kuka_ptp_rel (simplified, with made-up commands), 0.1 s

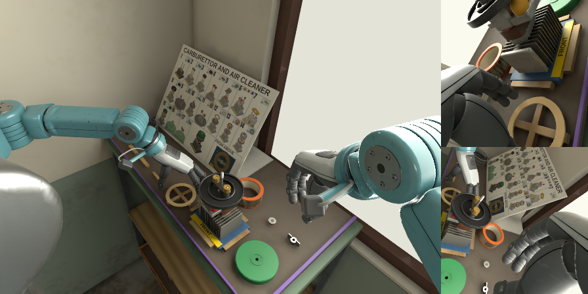R joints 142 64 -94 109 111 -76 9, 478 -239 265, 0 0 -100, 76 66 0, 22, tips 15 28 125, 24 65 125, 7 66 126. L joints 100 39 -87 101 86 -54 3, 549 81 44, 0 0 -100, -51 86 0, 90, tips 15 6 125, 24 -99 126, 7 -99 126. Torso joints 198. Base. Camera 160 -263 620, 67 38 -64, 52 -85 4

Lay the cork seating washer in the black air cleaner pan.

R: GRIP(22.7)
L: PTP_REL {A1 -0.54, A2 0.06, A3 -0.21, A4 0.30, A5 -0.72, A6 0.42, A7 0.34}
L: GRIP(89.7)
